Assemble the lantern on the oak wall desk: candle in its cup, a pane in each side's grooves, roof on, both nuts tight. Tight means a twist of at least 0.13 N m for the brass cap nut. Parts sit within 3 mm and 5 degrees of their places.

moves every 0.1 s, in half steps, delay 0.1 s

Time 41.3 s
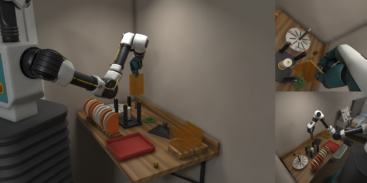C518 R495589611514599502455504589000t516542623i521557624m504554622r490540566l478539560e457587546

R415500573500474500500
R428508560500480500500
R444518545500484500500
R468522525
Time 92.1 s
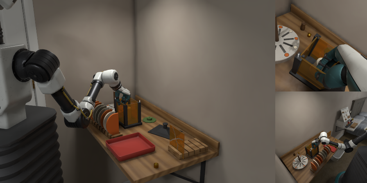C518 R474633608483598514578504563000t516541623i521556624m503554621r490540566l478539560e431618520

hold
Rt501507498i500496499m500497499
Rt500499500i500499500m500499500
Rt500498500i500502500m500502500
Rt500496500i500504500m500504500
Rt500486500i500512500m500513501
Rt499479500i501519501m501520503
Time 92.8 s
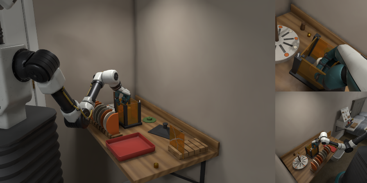C518 R474633608483598514578504563006t516538624i521559624m503557621r490540566l478539560e431618520

Ri502514501m502515503
Rt499490500m502509502
Rm502503501
Rt500499501i501501501
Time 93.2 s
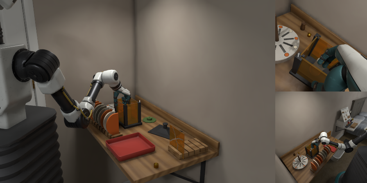C518 R474633608483598514578504563042t515518624i523575625m505575625r490540566l478539560e431618520

hold
hold
R497486500
R497468500
R509452495502502496500
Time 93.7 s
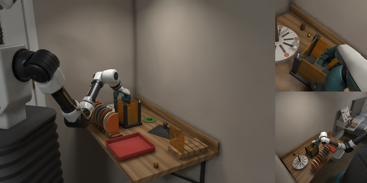C518 R474632608483598514578504563043t515518625i523576626m506576625r490540566l478539560e431618520

R529448484503504494500
R550456474507508487500
R564470466513514479500
R567486463518516472500
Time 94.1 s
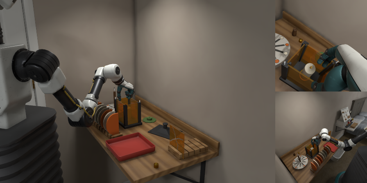C518 R482623605491598519580496559043t515518625i523576626m506576625r490540566l478539560e435617520

R562494466518516469500
R559498469518518469500
R562500469518522472500
R572504465515526478500
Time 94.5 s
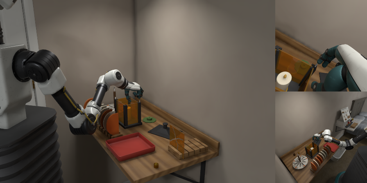C518 R499622598517593532584469544043t515518625i523576626m506576625r490540566l478539560e440622507

R584510461510530485500
R592514460504530499500
R593514461498526516500
R589516465495522527500
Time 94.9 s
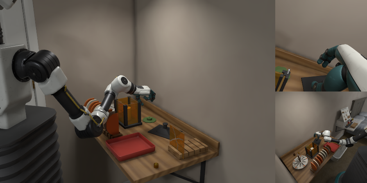C518 R516625591526591532590465527043t515518625i523576626m506576625r490540566l478539560e447620501

R581520469491518531500
R574530471488514534500
R573542469489512535500
R560556473492510527500
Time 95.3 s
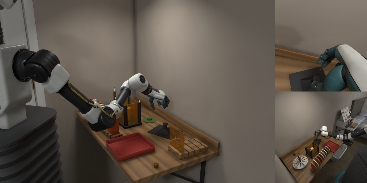C518 R534633584504597522598492516043t515518625i523576626m506576625r490540566l478539560e464609503

R539566483495508515500
R514560492
R500542497500502500500
R496524498
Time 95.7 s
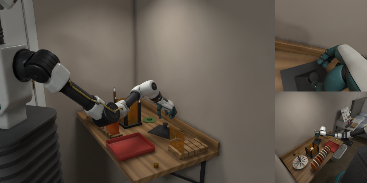C518 R539645581498598520599500513043t515518625i523576626m506576625r490540566l478539560e465608505

R496508498500500500500
hold
R499494499
hold
hold
